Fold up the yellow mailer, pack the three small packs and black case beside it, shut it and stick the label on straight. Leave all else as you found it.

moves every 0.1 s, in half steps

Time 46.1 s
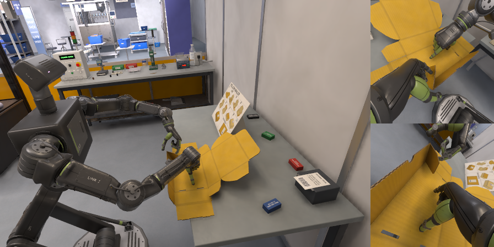C528 R490682458510599501488500599071t516488623i515605624m506543574r490540566l478539559e439634381 L462667490460571442408470527040t515491625i515416625m506457574r490460566l478461560e391620558

Ri503494502 L460516460
Rt500503501 L474510479
L493498492
L517468504
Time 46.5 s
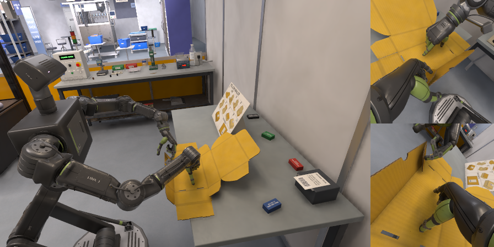C528 R490682459510599501488500599071t516488623i515604624m506543574r490540566l478539559e439634381 L456670483460571442408471527040t515490625i515415625m506457574r490460566l478461560e389621559

L535436511
Ri503496502 L540420527500498500500
L538424542499492502500
Ri503496502 L550454556496482502500e505476504
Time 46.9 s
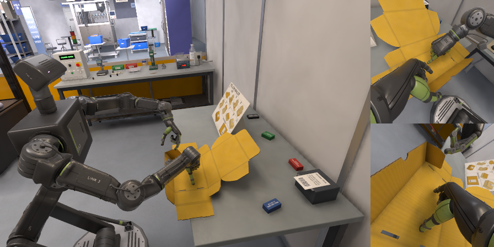C528 R490682458510599501488500599071t516488623i515605624m506543574r490540566l478539559e439634381 L464655488462571440408470524040t515490625i516415625m506457574r490460566l478461560e393615558

Rt500503501i503495502 L565490566496472502500
Ri503495502 L574510568496466502500
Rt500502501 L575516563495464503500
L575520563495464503500
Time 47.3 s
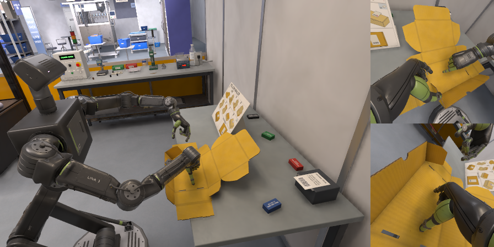C528 R490682458510599501488500599071t515489623i515605624m506543574r490540566l478539559e439634381 L480655502475567431405469504040t515490625i516415625m506457574r490460566l478461560e395615557

L575520563496462502500
L573520562496462502500
Rt500501501 L573520562496464502500
L570530557496466502500e538504466
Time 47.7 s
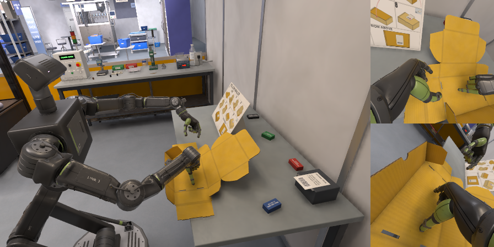C528 R490682458510599501488500599071t515489623i515605624m506543574r490540566l478539559e439634381 L496659516493564424408466480040t515490625i516415625m506457574r490460566l478461560e401617551

L563544543497470500500
L540564520497480500500
L519578495
Rt499501501 L508572478
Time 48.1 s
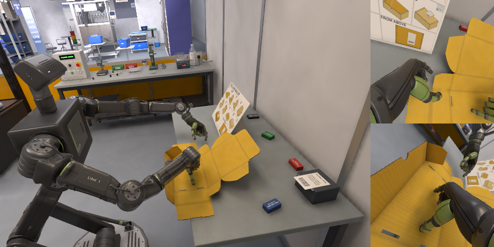C528 R490682458510599501488500599071t515488623i515605624m506543574r490540566l478539559e439634381 L506672521504562422412465468040t515490625i516415625m506457574r490460566l478461560e408621542

Ri502496502 L504554467
L501528457
L495504452
L479472465504500498500
